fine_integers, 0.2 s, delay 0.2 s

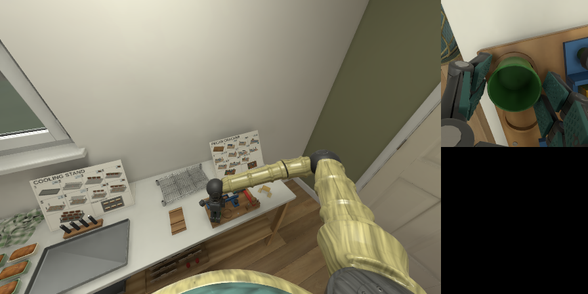R 564 -135 63, 0 0 -100, 92 -39 0, 63. Base. Camera 133 -27 865, 77 -24 -60, -30 -95 0
56351,-13528,6337,-26222,-17283,50,6268,0,0,0

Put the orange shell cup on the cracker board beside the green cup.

57050,-14909,10722,-26222,-17286,49,7971,1,0,-2
